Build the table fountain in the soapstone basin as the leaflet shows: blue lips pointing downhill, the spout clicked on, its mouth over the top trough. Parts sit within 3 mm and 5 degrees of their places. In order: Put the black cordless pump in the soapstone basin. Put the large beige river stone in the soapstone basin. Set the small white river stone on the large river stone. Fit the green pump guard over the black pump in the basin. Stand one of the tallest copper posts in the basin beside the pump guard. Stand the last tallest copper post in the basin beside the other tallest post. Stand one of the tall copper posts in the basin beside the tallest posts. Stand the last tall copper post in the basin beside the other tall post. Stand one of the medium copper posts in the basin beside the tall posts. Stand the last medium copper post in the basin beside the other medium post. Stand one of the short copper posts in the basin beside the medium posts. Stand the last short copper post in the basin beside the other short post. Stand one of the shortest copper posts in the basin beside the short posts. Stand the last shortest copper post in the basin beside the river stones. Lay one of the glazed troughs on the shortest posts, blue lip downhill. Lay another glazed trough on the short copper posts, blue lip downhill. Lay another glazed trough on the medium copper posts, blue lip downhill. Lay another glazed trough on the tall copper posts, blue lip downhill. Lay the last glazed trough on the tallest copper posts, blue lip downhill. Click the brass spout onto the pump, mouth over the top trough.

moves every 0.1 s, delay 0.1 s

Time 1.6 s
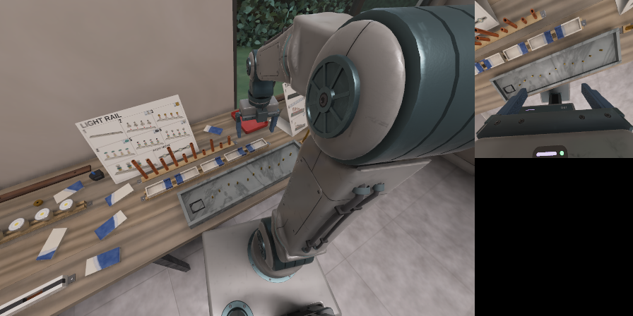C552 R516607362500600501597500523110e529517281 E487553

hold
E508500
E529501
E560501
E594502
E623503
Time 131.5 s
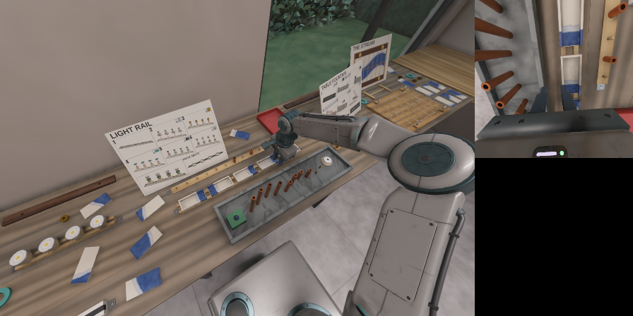C553 R538657362499600500450500587026e577563295 E560554

R438509517e458521524
R438509518
R441508517
R446508515
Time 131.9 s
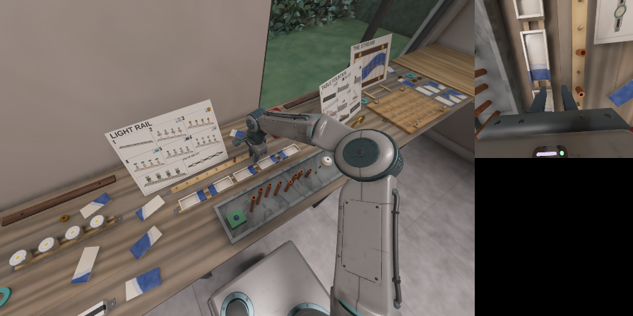C553 R512660369500600500450500587029e558572304 E560554

R459506511
R472504508
R486501504
R495500501
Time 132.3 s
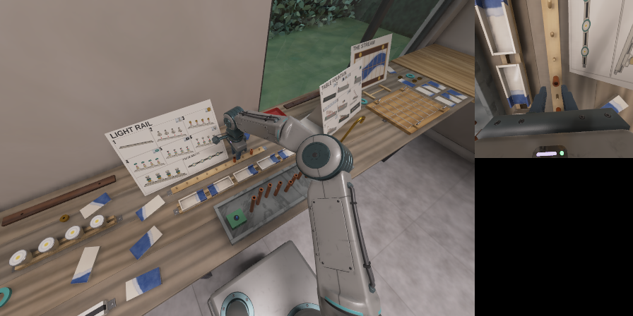C553 R496663374500600500450500587029e547579308 E560554

hold
R501500500
hold
hold
R500512499
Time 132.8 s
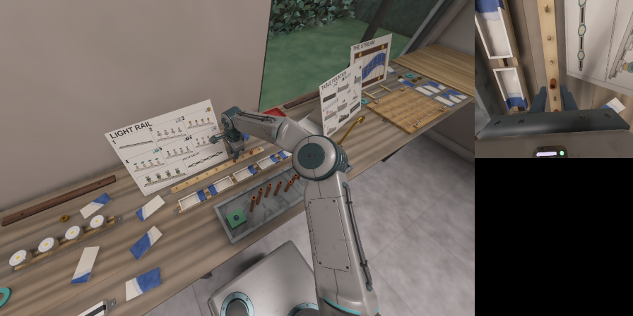C553 R496663374500600500450499587029e547579308 E560554

R500523499
R500527499499500500500
R500522499
R500513499
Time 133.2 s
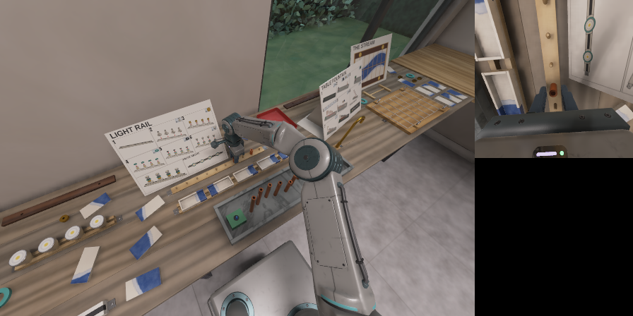C553 R496672374500600499450500587029e547584309 E560554

R500504500501500500479
R500500500
R500500499500500500500
hold
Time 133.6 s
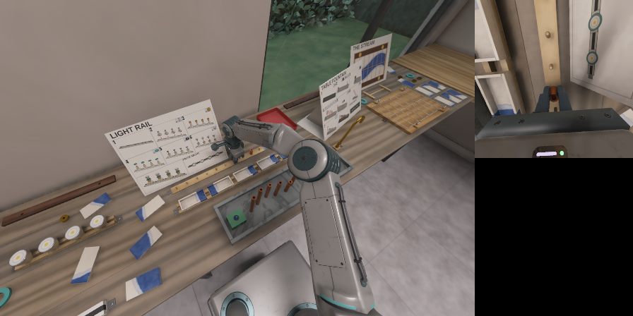C553 R496674374500600500450500587015e547584309 E560554

R500498500
R500488500
R501477500
R508471498
R518471496
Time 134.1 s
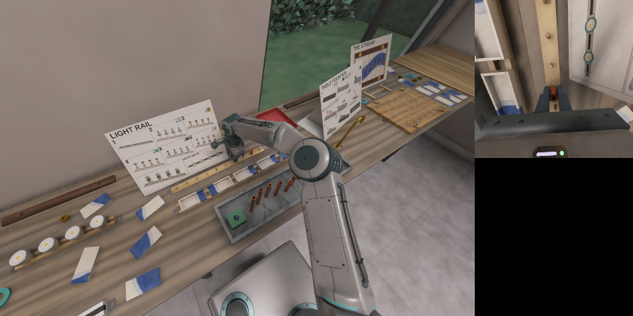C553 R496669374500600500450500587015e547581309 E560554

R535476493
R548483490
R558490488e545480486
R562494488
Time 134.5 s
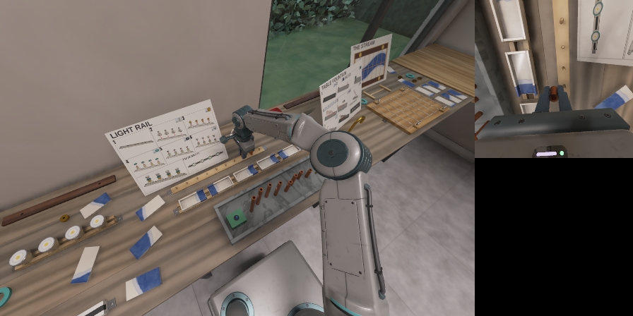C553 R509659371500600500450500587015e558571304 E560554

R564496487
R564495487
R563495487
R563496487499500501500
